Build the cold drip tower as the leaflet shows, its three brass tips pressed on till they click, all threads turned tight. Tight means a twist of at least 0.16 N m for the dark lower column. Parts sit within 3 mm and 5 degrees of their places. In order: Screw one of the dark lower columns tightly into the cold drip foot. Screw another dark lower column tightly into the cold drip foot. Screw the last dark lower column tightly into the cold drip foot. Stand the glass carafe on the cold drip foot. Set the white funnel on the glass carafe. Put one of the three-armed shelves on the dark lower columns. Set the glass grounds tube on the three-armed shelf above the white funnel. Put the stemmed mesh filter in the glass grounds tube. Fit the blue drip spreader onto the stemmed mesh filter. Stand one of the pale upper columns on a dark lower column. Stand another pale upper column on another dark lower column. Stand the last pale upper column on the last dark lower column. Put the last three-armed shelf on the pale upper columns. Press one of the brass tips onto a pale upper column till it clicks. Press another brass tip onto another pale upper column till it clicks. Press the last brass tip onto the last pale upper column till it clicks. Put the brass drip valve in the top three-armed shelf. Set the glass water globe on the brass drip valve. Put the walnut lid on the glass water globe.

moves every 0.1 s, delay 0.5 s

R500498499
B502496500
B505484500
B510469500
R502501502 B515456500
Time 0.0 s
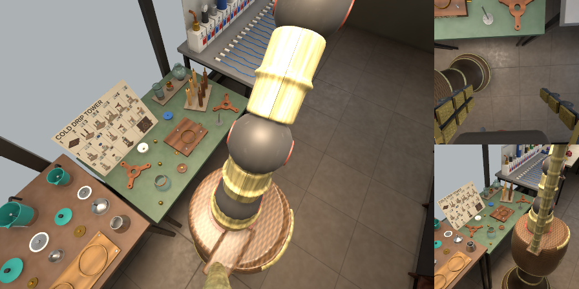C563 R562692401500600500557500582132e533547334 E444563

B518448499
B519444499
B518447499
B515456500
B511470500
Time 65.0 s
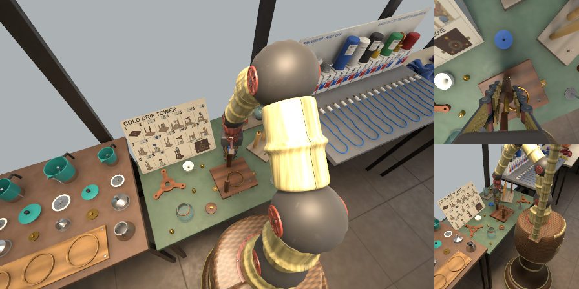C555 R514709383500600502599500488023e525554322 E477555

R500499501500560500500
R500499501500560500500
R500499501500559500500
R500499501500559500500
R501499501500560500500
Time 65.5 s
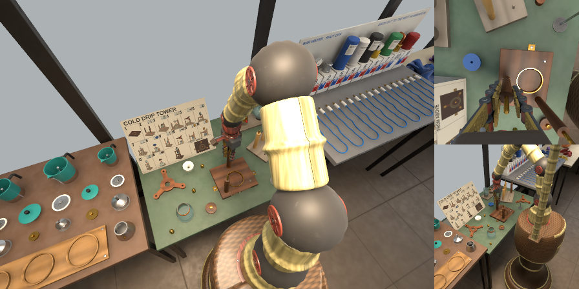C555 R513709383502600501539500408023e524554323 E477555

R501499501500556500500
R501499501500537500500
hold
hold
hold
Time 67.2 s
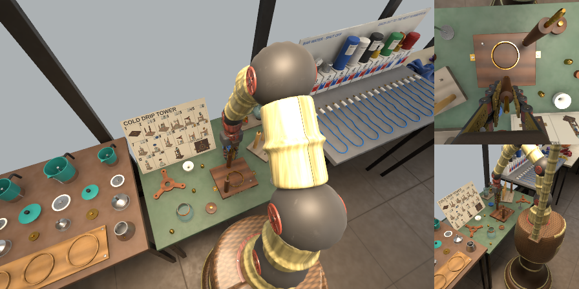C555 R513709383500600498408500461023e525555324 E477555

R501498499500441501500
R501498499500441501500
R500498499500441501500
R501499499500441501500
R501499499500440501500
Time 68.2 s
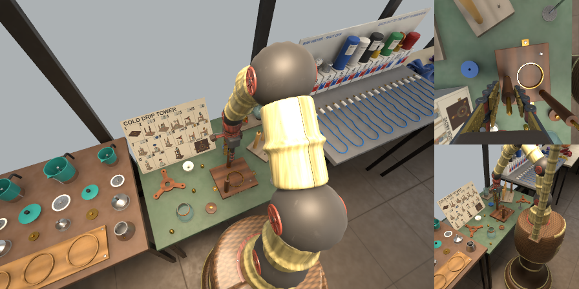C555 R513709383501600499540499408032e525555323 E477555

R501499499500441501500
R500498499500441501500
R501499499500440501500
R501498499500440501500
R501499499500441501500
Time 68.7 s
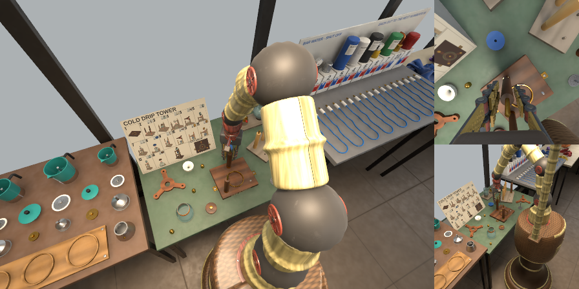C555 R513709383501600499599499488032e525555323 E477555

R500498499500441501500
R500498499500441501500
R501498499501441500500
R501498499501441500500
R501499499500441501500
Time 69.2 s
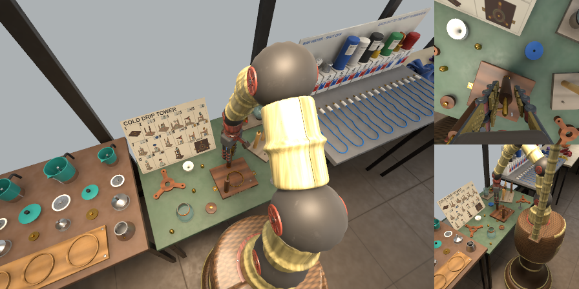C555 R514709383500600499561501580032e525555323 E477555

R500498500500441501500
R501499499500440501500
R500498499501440500500
R501499498501445500500
R500498499500464500500
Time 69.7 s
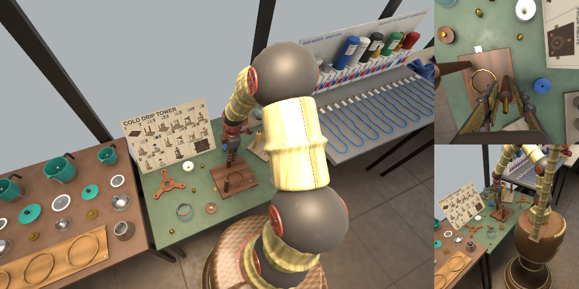C555 R514709383500600500463500593032e525555323 E477555

R501498499500485500500
hold
hold
hold
R500499499500500500484
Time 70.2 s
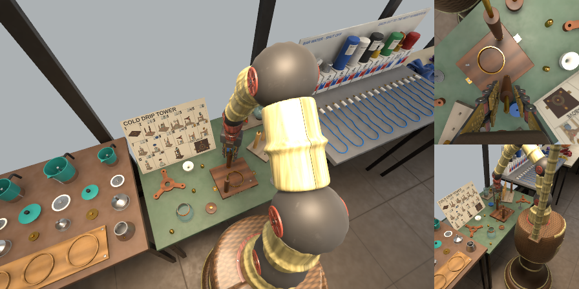C555 R514709383500600500401500517032e525555322 E477555

R500499499500501500500
R500499499500503500500
R501498500500508500500
R501498499500526500500
R501499499500546500500
R501499499500557500500
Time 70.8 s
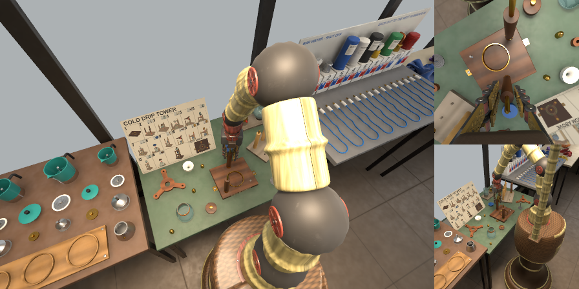C555 R514709383500600500400500503032e525555322 E477555

R501499500500559500500
R501499499500559500500
R501499499500559500500
R501499500500559500490
R501499500500559500500
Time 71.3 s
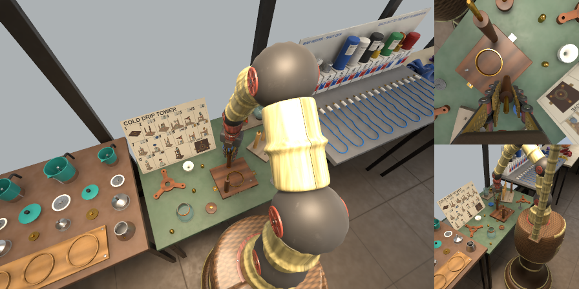C555 R514709383500600500411500547024e525555322 E477555

R500499500500560500500
R500499500500560499500
R500499500500559500500
R500499500500559500500
R501499501500559500500
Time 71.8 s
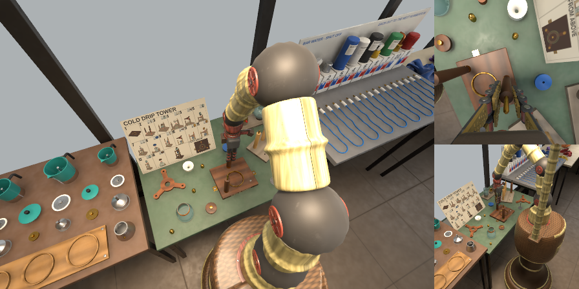C555 R514709383500600500494500600023e525555323 E477555

R501499501500559500500
R501499501501560500500
R501499501501560499500
R501499501501559499500
R501499501500559499500
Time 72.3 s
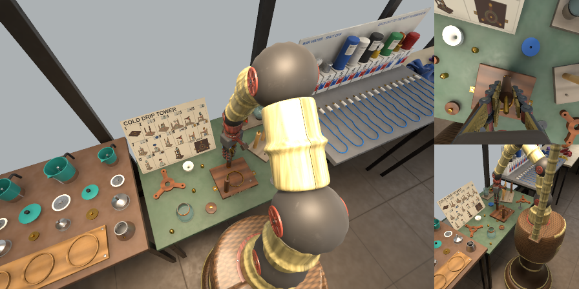C555 R514709383500600500583500556023e525555323 E477555

R501499501501559500500
R501499501501559500500
R501499501501559499500
R502499501500560499500
R502499501500560500500
